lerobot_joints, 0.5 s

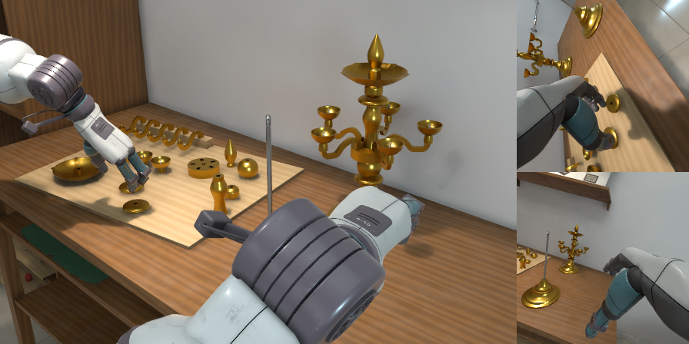R joints 28 44 34 112 85 -79 -9, 602 -497 278, 29 43 -86, 88 23 41, 119, tips 21 -14 152, 30 130 154, 6 130 155. L joints 76 71 -68 132 47 -65 -3, 576 294 87, 25 45 -86, -55 79 26, 66, tips 21 -15 153, 33 -101 155, 9 -101 154. Torso joints 470. Base. Camera 237 -939 664, 44 79 -42, 87 -50 -3
{"right_j1.pos": 27.8, "right_j2.pos": 44.4, "right_j3.pos": 34.4, "right_j4.pos": 112.2, "right_j5.pos": 84.8, "right_j6.pos": -78.6, "right_j7.pos": -9.0, "right_grip.pos": 100, "right_thumb_x.pos": 21.3, "right_thumb_y.pos": -13.6, "right_thumb_z.pos": 151.9, "right_index_x.pos": 29.9, "right_index_y.pos": 129.6, "right_index_z.pos": 153.6, "right_middle_x.pos": 5.8, "right_middle_y.pos": 130.3, "right_middle_z.pos": 154.5, "left_j1.pos": 76.2, "left_j2.pos": 71.3, "left_j3.pos": -68.0, "left_j4.pos": 131.8, "left_j5.pos": 46.6, "left_j6.pos": -65.2, "left_j7.pos": -2.6, "left_grip.pos": 55, "left_thumb_x.pos": 21.5, "left_thumb_y.pos": -14.8, "left_thumb_z.pos": 153.2, "left_index_x.pos": 33.4, "left_index_y.pos": -100.8, "left_index_z.pos": 154.6, "left_middle_x.pos": 9.1, "left_middle_y.pos": -101.0, "left_middle_z.pos": 154.3, "t1.pos": 469.9, "forward.pos": 0.0, "left.pos": 0.0, "turn_left.pos": 0.0}

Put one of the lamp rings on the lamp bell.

{"right_j1.pos": 27.8, "right_j2.pos": 44.4, "right_j3.pos": 34.4, "right_j4.pos": 112.2, "right_j5.pos": 84.8, "right_j6.pos": -78.6, "right_j7.pos": -9.0, "right_grip.pos": 100, "right_thumb_x.pos": 21.2, "right_thumb_y.pos": -13.5, "right_thumb_z.pos": 151.9, "right_index_x.pos": 30.0, "right_index_y.pos": 129.5, "right_index_z.pos": 153.6, "right_middle_x.pos": 5.7, "right_middle_y.pos": 130.2, "right_middle_z.pos": 154.5, "left_j1.pos": 75.1, "left_j2.pos": 71.0, "left_j3.pos": -68.4, "left_j4.pos": 131.3, "left_j5.pos": 45.3, "left_j6.pos": -64.5, "left_j7.pos": -2.3, "left_grip.pos": 56, "left_thumb_x.pos": 21.6, "left_thumb_y.pos": -14.5, "left_thumb_z.pos": 153.2, "left_index_x.pos": 33.3, "left_index_y.pos": -101.0, "left_index_z.pos": 154.7, "left_middle_x.pos": 9.0, "left_middle_y.pos": -101.7, "left_middle_z.pos": 154.1, "t1.pos": 470.0, "forward.pos": 0.0, "left.pos": -0.1, "turn_left.pos": 0.0}
